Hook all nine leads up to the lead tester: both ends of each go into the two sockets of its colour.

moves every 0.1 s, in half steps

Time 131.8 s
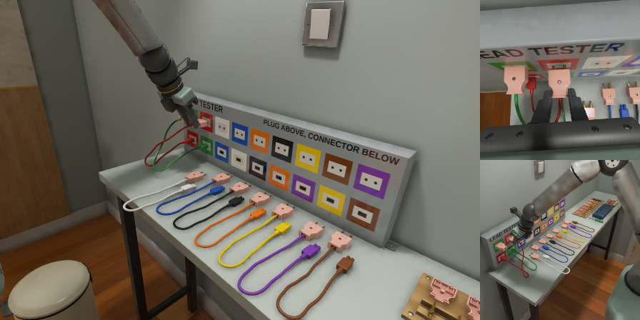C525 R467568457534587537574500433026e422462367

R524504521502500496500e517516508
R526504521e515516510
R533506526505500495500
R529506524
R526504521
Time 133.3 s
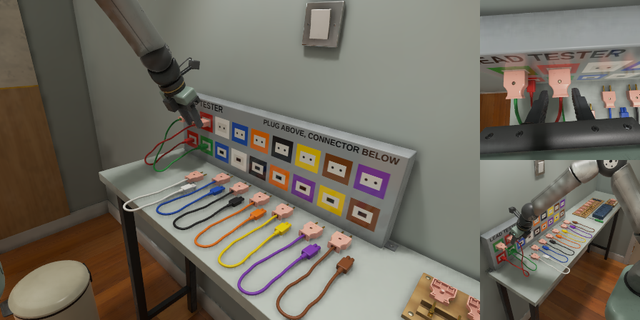C525 R467568458534586537574500433038e424463368

R482460478
R479466457
R485510436502502500500
R493548423502504500497
R493560419
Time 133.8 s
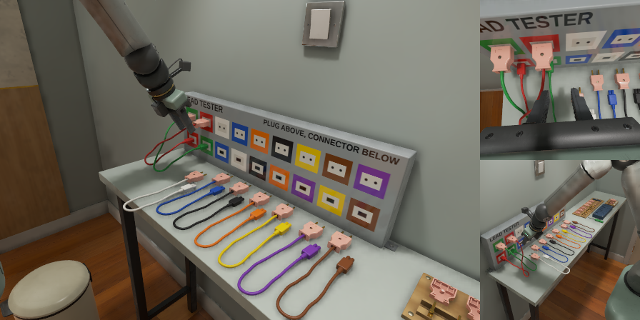C525 R464569442535586538573500432035e417456361

R496552431500502498500
R498536451
R496526465500502500500
R498526468
R498526470e440510551
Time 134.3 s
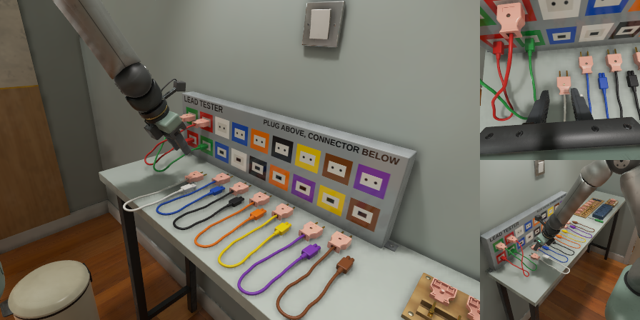C525 R463578430536585538572500431035e406456367

R496528463500502500500e435518557
R497542441500504498500e439528561
R502554434e454542569
R510560453500502496500e478554572
R515556474500502498500e497552562
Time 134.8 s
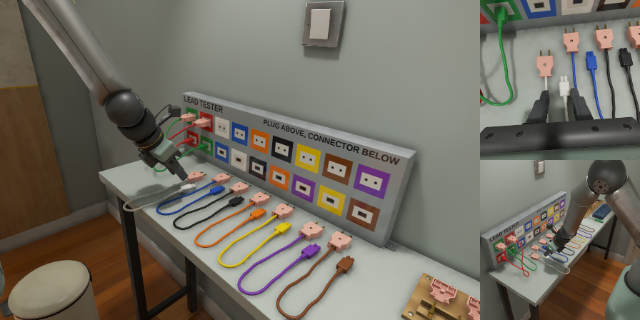C525 R463592417537585538571500430035e392465385

R509532489500502500500
hold
hold
R507516507
R515530514
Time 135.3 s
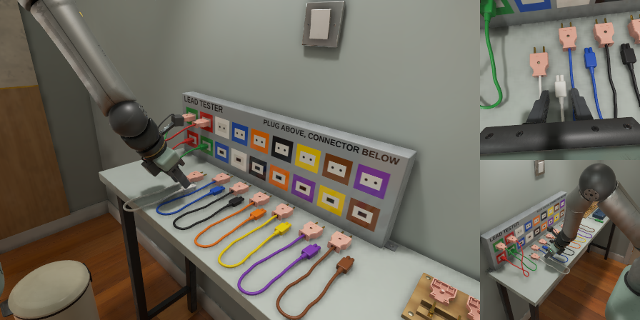C525 R465597417538585538571500429035e393470391

R515530514500502500500
R511522509
R505514505
hold
R500504502500500500466
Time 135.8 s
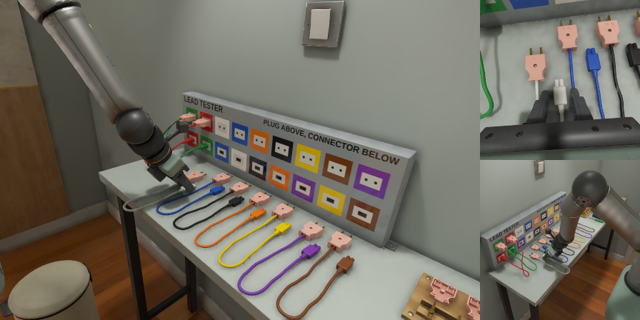C525 R467600419538585537570500428034e395475395

R500504502
hold
hold
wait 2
R502484498502512500500
R504466496502528500500
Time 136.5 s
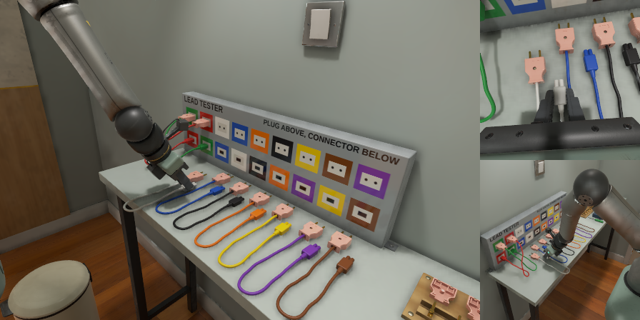C525 R467598418541584535565500424020e394474394

R505462489500536500500
R510468487500536500500
R517468490500536500500
R530468498500530500500
R556478521498508500500
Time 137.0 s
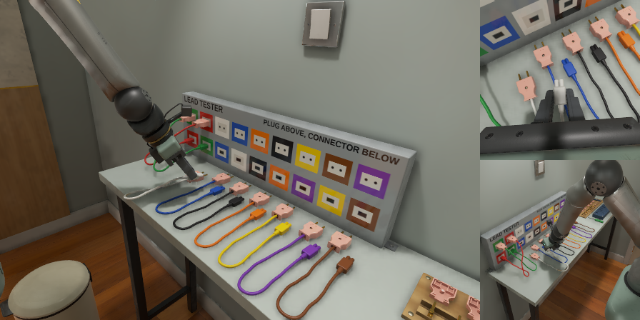C525 R471590416549584522540500408020e393466386

R578490543500484500500
R579494549500470502500
R567492546500464500500
R550492540502464500500
R534498536502464500500
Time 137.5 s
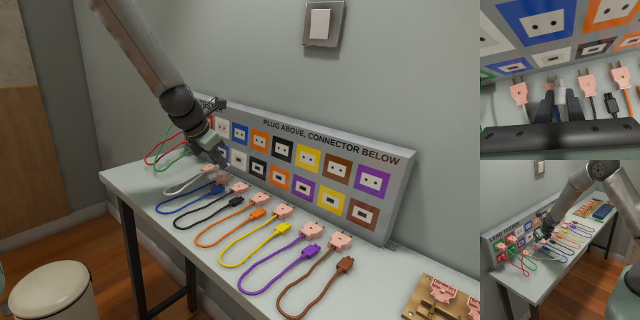C525 R491587429541585534564500423020e422466374

R533496532502474500500
R529498530502484500500
R518498518
R505500507500498500500
hold
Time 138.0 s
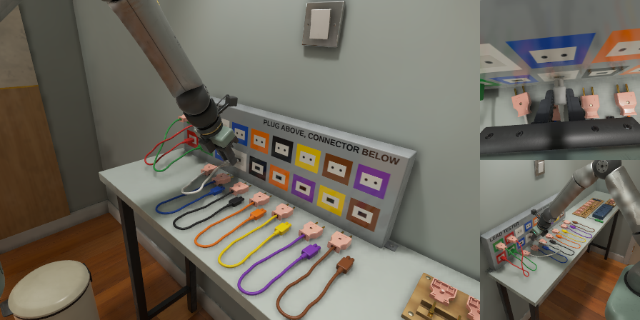C525 R496587434537584538572500430020e436470365

hold
R500500500e509502493
R504500502e513504491
R509500507e515508494
R511500513e515510496
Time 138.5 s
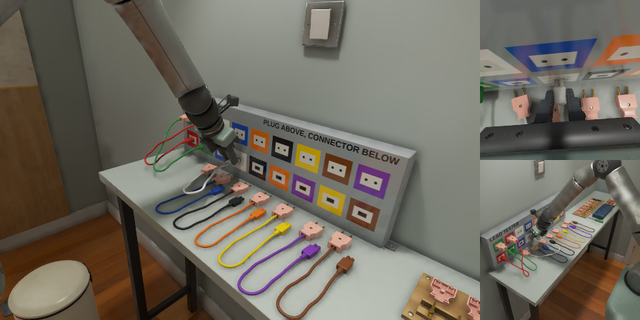C525 R497587435537584538571500430020e438470363

R515502514e514512500
R518502518e513514506
R522506523502500498500e509516511
R525508527504500496500e506518517
R523508525e504514517
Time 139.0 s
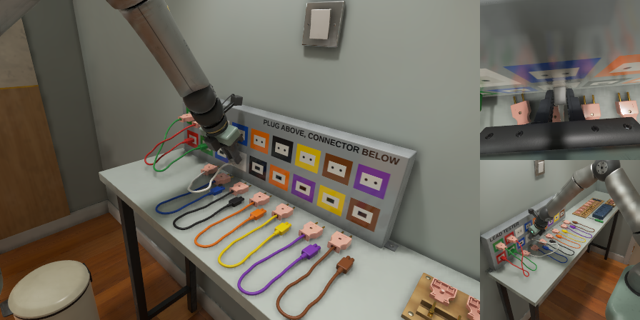C525 R499587437537585538571500430020e441473363

R518506518e500510514
R507504509502500498500e495500507
R498500498e492494501
R496500498502500500500e494494501
R496500498e498498502
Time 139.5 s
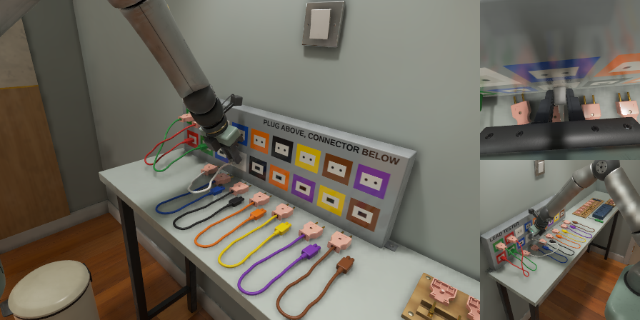C525 R499587437537584538571500430020e441472363

hold
hold
R496500498498500500512
hold
hold
hold
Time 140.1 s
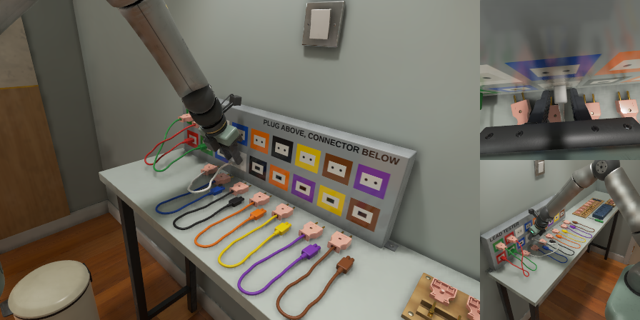C525 R498587437538585538571499430032e440472363

R495488493
R482464482
R462464483500494502500
R437494501500484502500
R424526513498476502506
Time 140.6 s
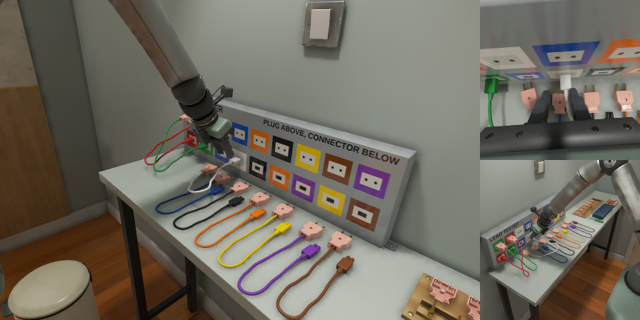C525 R490582435535585540575500434032e436466359

R415540520496474502500
R429546522496478502500
R455550527498484502500
R480542520500490502500
R495520509
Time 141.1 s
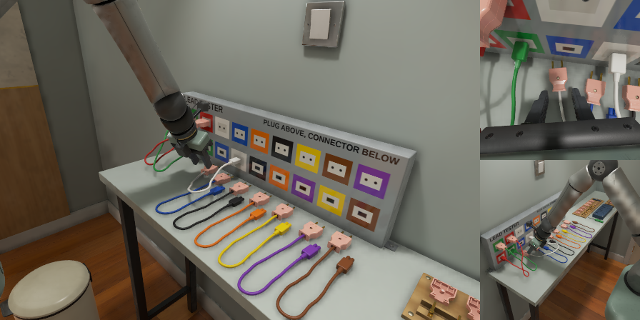C525 R475594441526586543586500449038e430469372

hold
hold
hold
R503516506
R508530515
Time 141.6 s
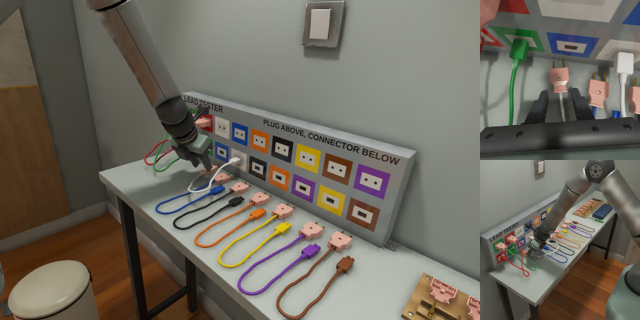C525 R475597442526586543586500449038e430471374

R508530517
R507522511
R504512504
R502504502
hold
R500500500500500500462
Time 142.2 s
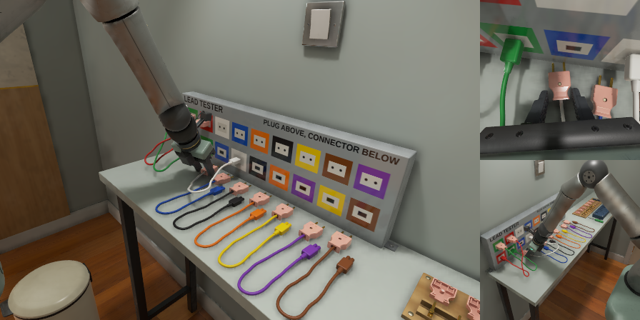C525 R476601444526586543586500449038e430475379

hold
hold
hold
hold
hold
R494470485500504500500
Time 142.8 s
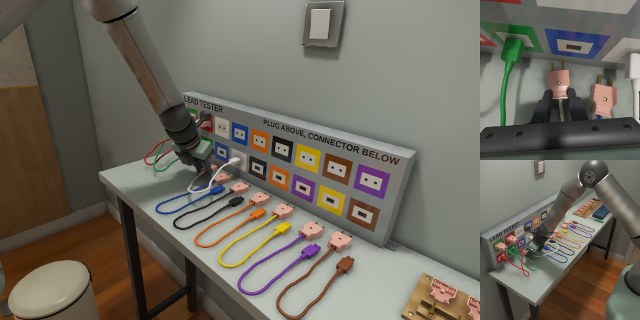C525 R476600444526586543586500449026e430475379

R487436472500508500500
R488412479500512500500
R497404492500516500500e517454407
R501402494500520500500e503460420
R501410494500522500500
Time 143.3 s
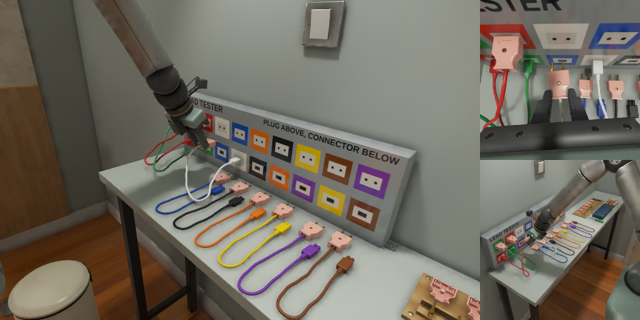C525 R475575439532586539577500436026e429462360

R505436505500518500500
R517464512500514500500
R513486512
hold
hold
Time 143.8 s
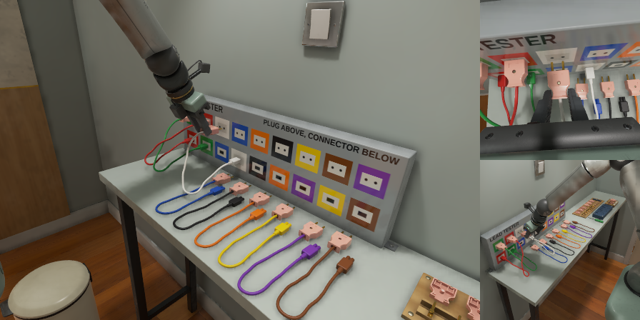C525 R477568441536586536572500430026e427459356

R504500500
R506500503
R507500507
R511500511
R515500514
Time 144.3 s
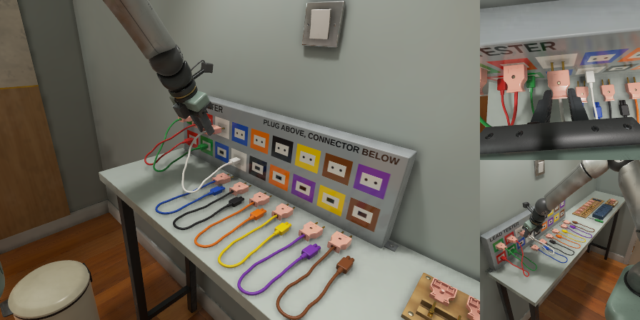C525 R479568443535586536572500430026e429461357

R516500516
R518500518
R524502521502500498500
R526506523504500496500
R531508528505500495500
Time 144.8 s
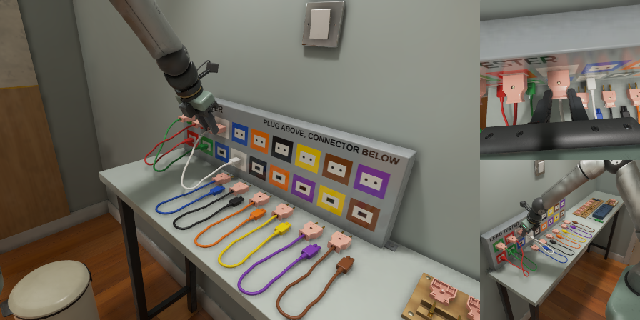C525 R481568446535586536572500430026e432463359

R526506523
R524506521
R511502509502500498500
R500500498
R496500496500500498500
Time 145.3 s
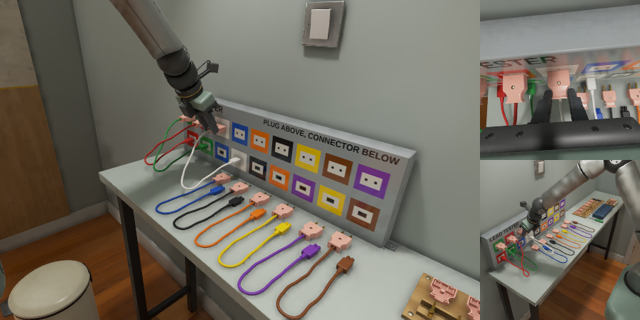C525 R481568446535586536572500430026e431463358

hold
R498498498500500500500
hold
hold
R498498496500500500512
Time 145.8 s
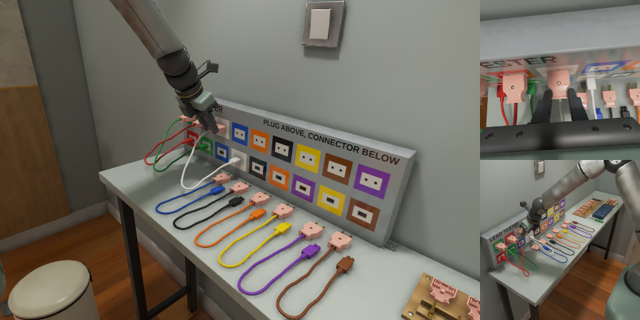C525 R481568446535586536572500430026e431463358

hold
hold
R498500500
R498498500
R487474486
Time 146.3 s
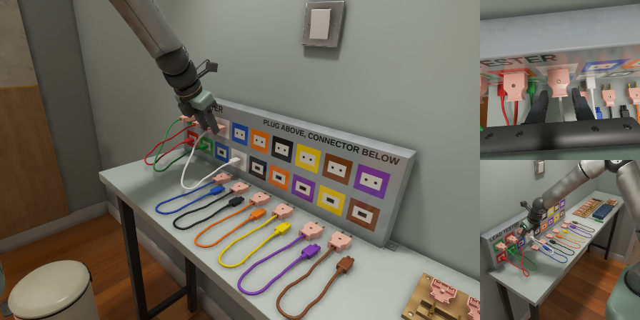C525 R481567445535586536572500430038e431462358

R479456471502500498500
R477484453505500495500
R481526439507500491497
R487532452507500493500e457482509
R491518473e475492509
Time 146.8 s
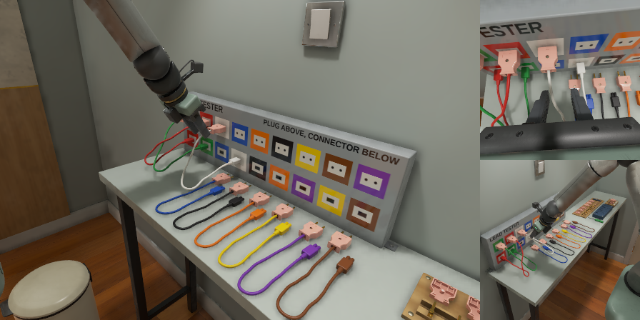C525 R476567433539582540572500431035e419455355

R500518482502500498500e471496523
R496516485502500496500
R490516483500500500500e447498540
R490514483e458502535
R498512482502500498500e462504532
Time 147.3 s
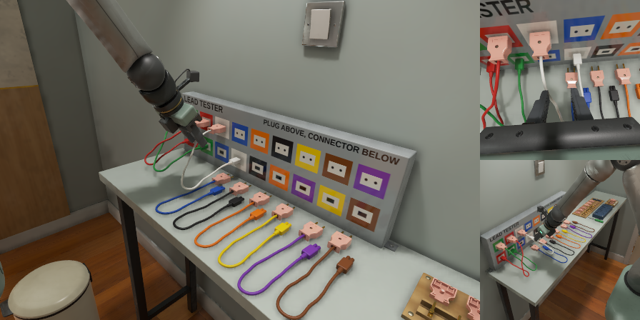C525 R474571428540582542572500431035e408454363

R500510484505500495500e468506529
R500514480e473508527
R494530463505502495500e462518546
R486548444509500491500e458530564
R486554430511500489500e474538565
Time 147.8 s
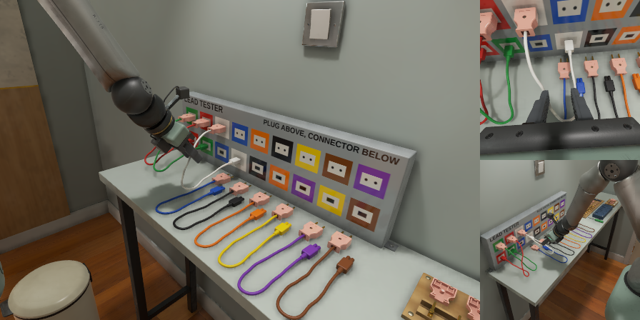C525 R472580418545576547572500431035e398458375

R486556426511502489500e497546564
R484558426512500487500
R484560428512500487500
R496558447509500491500
R509552477507500495500
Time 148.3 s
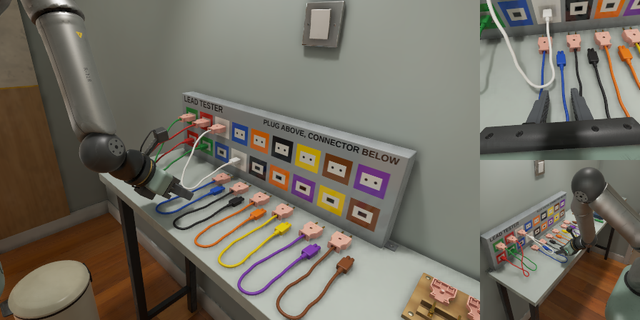C525 R470595400552566554572500431035e403475393

R521536507
R531516528e511524513
R536504536
R536502540500500500500
R538500539
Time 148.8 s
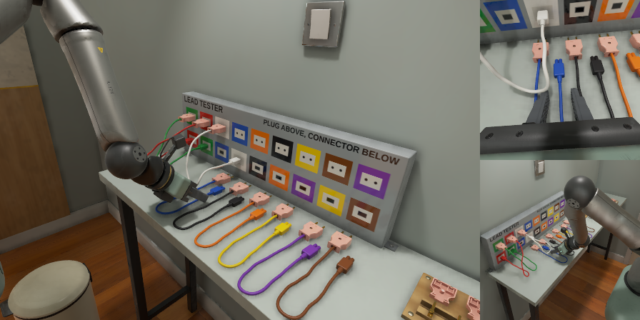C525 R477599407552566554572500431035e408482397

R536500538
R523500525
R509500509
hold
hold
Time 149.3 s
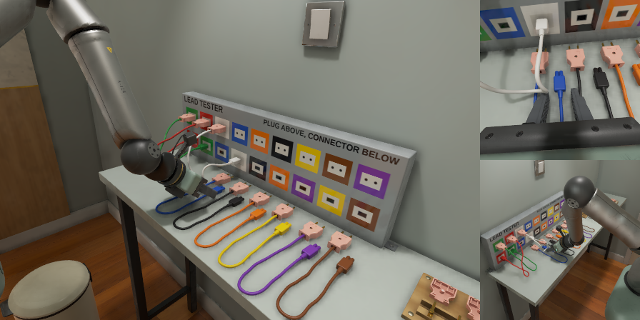C525 R483599412552566554572500430035e409483397

R511502513
R523504525e503512508
R524504523500502500500
R516504516
R509502509
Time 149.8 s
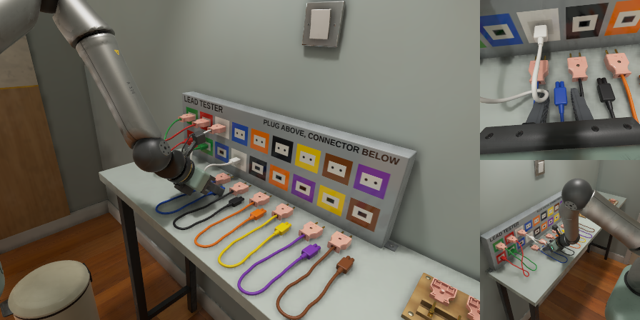C525 R487600417553566554571500430035e410485399

hold
R500498500
R500498500500500500465
hold
hold
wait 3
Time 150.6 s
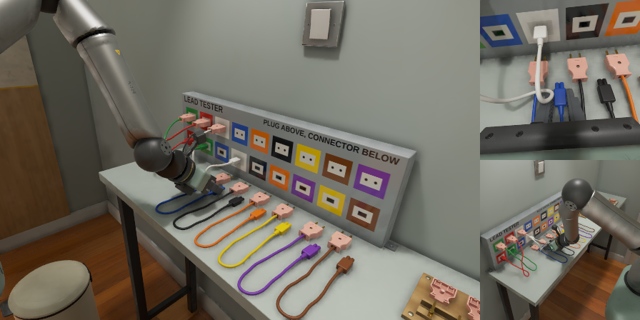C525 R488600417553566554571500430020e410485399

R476498477500494500500
R451498456500490500500
R438498448502488500500e495492495
R435502456500486500500e492498499
R435502486500486500500e481496504
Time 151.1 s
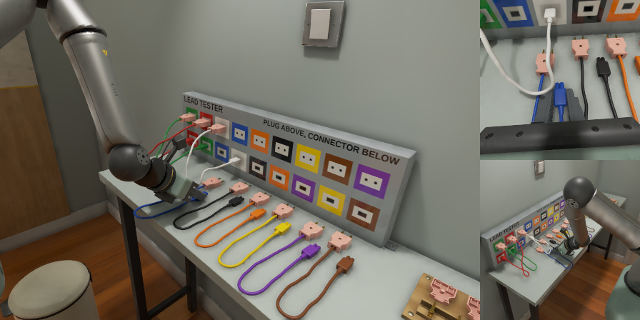C525 R477600408549565558576500435020e409483398

R437500519500488500500e467492506
R441500541500488500500e455492509
R444500550500490500500
R448496552500492500500
R456488553
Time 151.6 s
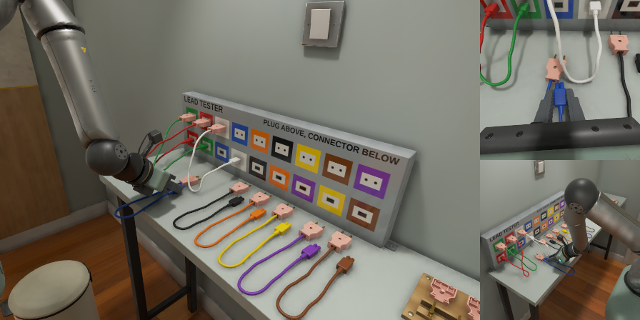C525 R459600417542565563583500445020e397481399

R480466554500504500500
R508446555500514500500
R537452561500518500500e477468473
R561470567500518500500e496494496
R570480571500516500500e513508508
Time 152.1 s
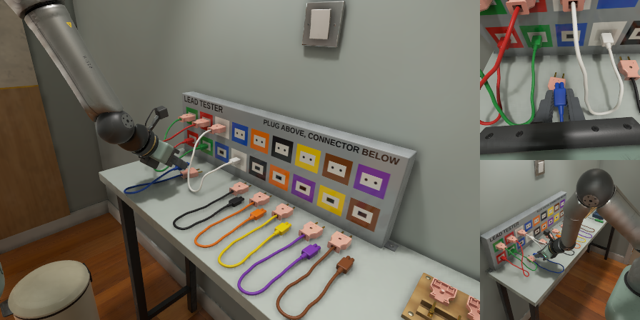C525 R461590432548565559578500437020e390473393

R571482565500514500500e521512510
R565488544500508500500e529514507
R558494525500504500500
R546498517
R534500520
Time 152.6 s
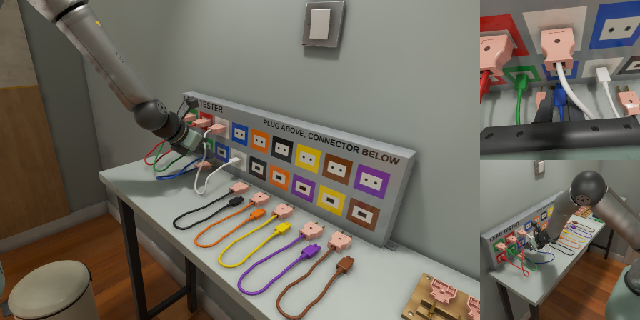C525 R479587445553566554572500430020e398476395

R518500514
hold
hold
R500500500
hold
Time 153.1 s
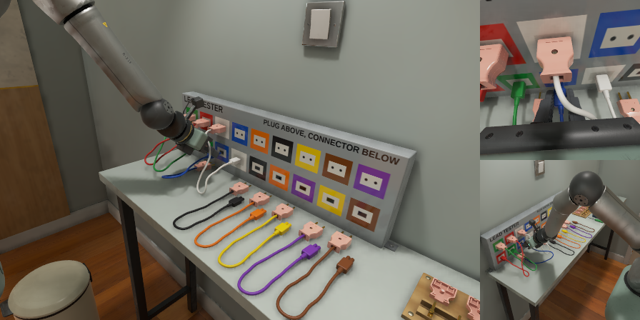C525 R483587447553565554572500430020e400477395

hold
hold
R504500502
R506500503
R507502507
R511500511
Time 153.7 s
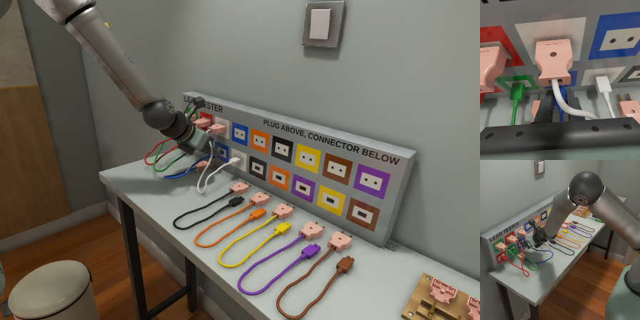C525 R484587448553565554572500430020e401477395

R516500516
R518502518500498500500
R524504523
R525506525500500498500
R524506523
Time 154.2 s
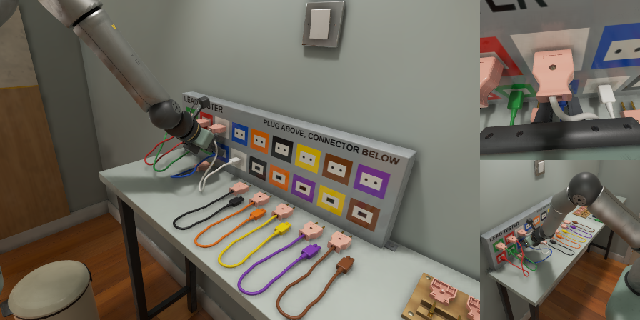C525 R486587450552564556572501431020e404479396

R518504518
R509502509498500500500
R498500500496500502500
R496500498
hold
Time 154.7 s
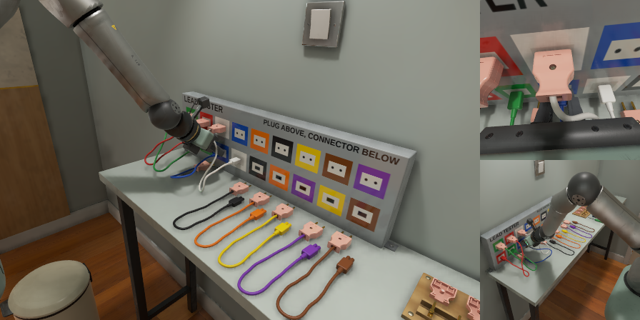C525 R486587450552564556572501431020e403478396

hold
R498500498496500504512
hold
R498498500496502502500
hold
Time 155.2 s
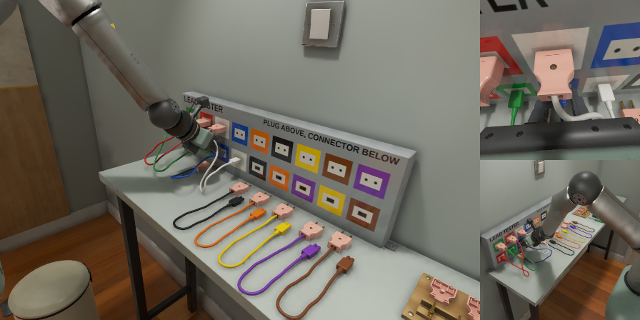C525 R486587450553565555572500431031e403478395

R491490491
R475468473
R457446455
R448434446e455432440
R444440447496500504481e457434433
